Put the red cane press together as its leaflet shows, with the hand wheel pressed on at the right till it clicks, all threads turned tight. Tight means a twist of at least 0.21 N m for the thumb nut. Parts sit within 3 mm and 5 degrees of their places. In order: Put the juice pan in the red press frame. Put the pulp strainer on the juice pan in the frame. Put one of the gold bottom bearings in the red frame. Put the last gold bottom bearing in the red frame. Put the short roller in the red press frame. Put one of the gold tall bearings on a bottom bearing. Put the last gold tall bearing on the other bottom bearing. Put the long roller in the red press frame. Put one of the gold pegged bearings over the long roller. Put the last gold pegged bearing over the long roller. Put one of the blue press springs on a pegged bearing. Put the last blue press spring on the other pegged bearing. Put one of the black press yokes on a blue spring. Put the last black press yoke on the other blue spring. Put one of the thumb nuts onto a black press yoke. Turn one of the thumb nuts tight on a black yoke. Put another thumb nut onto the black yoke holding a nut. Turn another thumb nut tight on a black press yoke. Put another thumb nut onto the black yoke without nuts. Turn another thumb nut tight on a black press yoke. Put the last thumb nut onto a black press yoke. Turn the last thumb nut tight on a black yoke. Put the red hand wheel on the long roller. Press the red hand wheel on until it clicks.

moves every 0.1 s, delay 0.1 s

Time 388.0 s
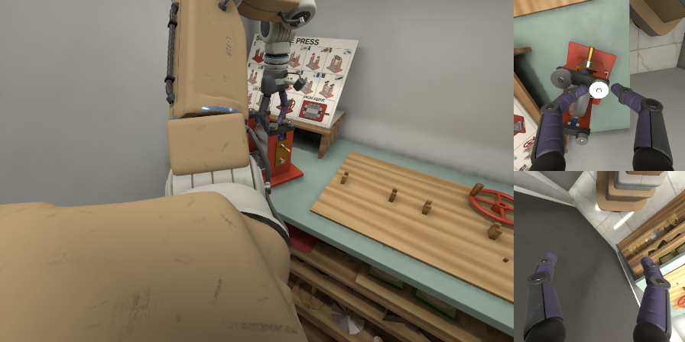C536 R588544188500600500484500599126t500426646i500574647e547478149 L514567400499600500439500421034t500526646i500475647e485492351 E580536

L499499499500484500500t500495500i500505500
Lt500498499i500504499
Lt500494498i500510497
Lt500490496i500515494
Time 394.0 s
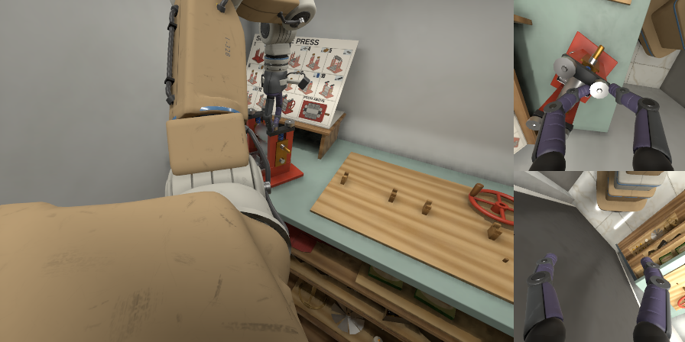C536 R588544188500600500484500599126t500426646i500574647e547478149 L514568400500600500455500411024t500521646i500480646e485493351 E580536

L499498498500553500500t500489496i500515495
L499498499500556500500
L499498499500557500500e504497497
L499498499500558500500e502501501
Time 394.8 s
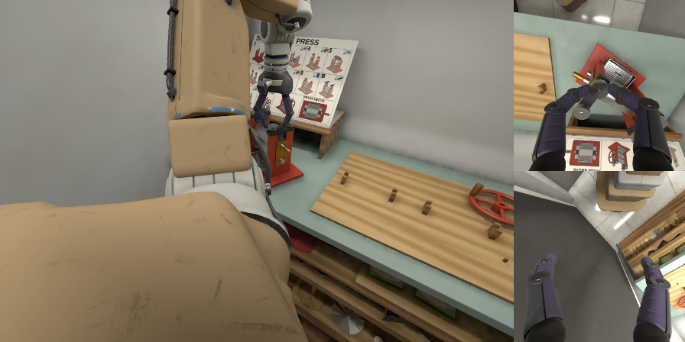C536 R588544188500600500484500599126t500426646i500574647e547478149 L514568400500600500410500543024t500521645i500480646e487489348 E580536

L499498499500558500500e502501501
L499498499501558500500e502501501
L500498498501559500500e502501501
L500498498500558500500e502500501
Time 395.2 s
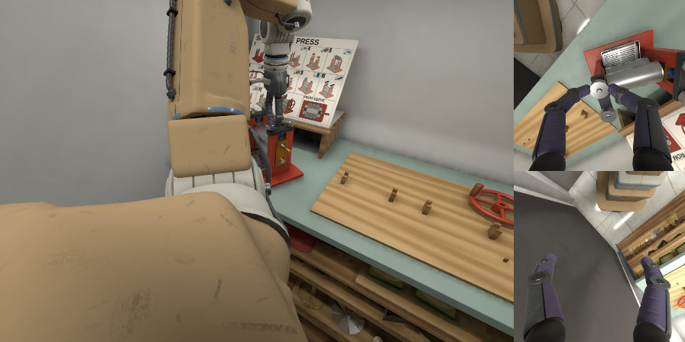C536 R588544188500600500484500599126t500426646i500574647e547478149 L514568400500600500475500597024t500521645i500480646e486489348 E580536

L499498499500557500500e502500501
L499498499500558500500e502500500
L500498498500557500500e502500500
L500498498501558500500e502501501
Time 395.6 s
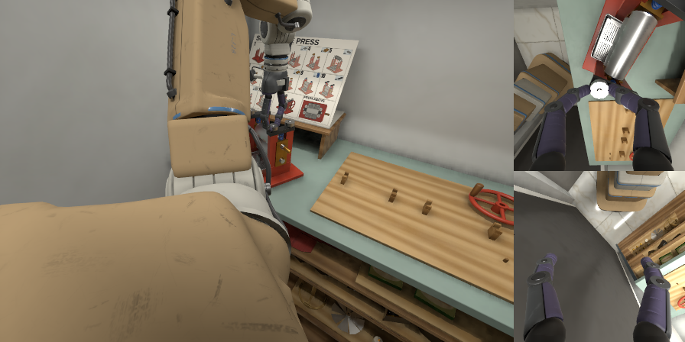C536 R588544188500600500484500599126t500426646i500574647e547478149 L514568400500600500567500574024t500521645i500480646e487489348 E580536

L499498498501558500500e501501501
L499498499500559500500e502500500
L499498499500558500500e503499500
L499498498500553500500t500495499i500508498e502499500
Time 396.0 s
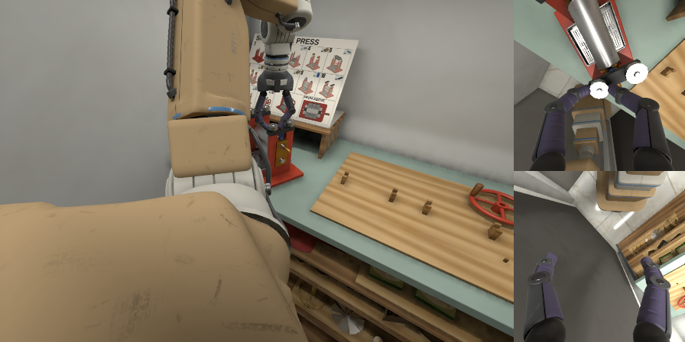C536 R588544188500600500484500599126t500426646i500574647e547478149 L514568400500600500600500497023t500520645i500480646e487489348 E580536

L499498498500547500500t500501500i500501500
L499498499500523500500t500502500i500498500
L499499499500488500500t500504500i500496500
L500499499500462500500
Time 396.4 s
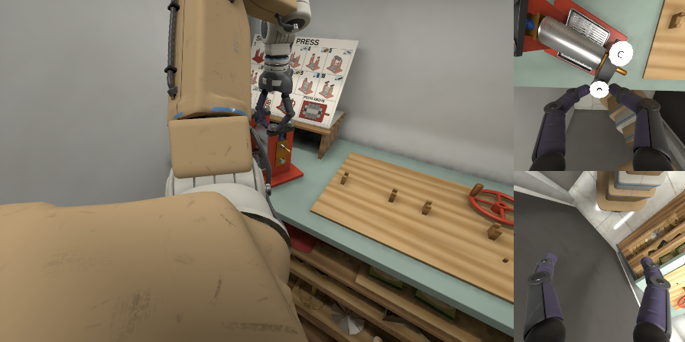C536 R588544188500600500484500599126t500426646i500574647e547478149 L514568400499600500585501448026t500522646i500479647e487488347 E580536

L499499499500450499500t500503500
L499498499501446499500t500501500i500498500
L499498498500446500500t500501500
L499498498500446500500
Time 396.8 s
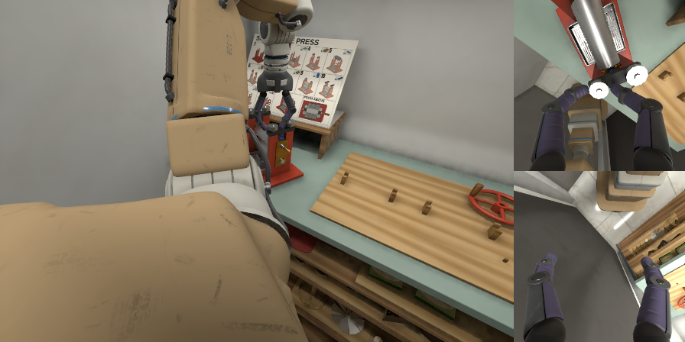C536 R588544188500600500484500599126t500426646i500574647e547478149 L514568400500600500597500522033t500525646i500475647e485491350 E580536

L499499498500445500500t500501500i500499500e502503503
L499499499500445500500
L499498499500445500500e505500500
L499498499500446500500e505498499
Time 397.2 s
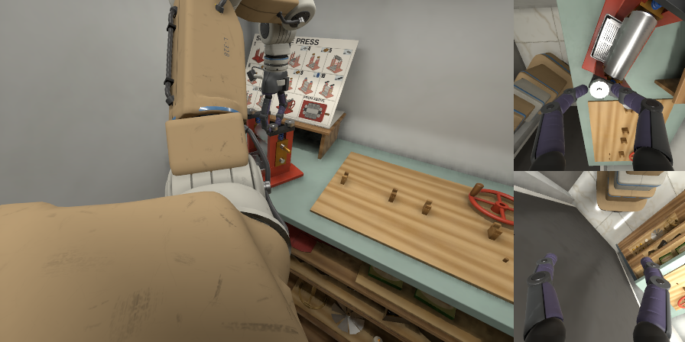C536 R588544188500600500484500599126t500426646i500574647e547478149 L514568400500600500558500582035t500526646i500475647e484493352 E580536

L499498498500445500500e503499500
L499499498500446500500e502500501
L499499499500445500500e502501501
L499498499500446500500e502501501
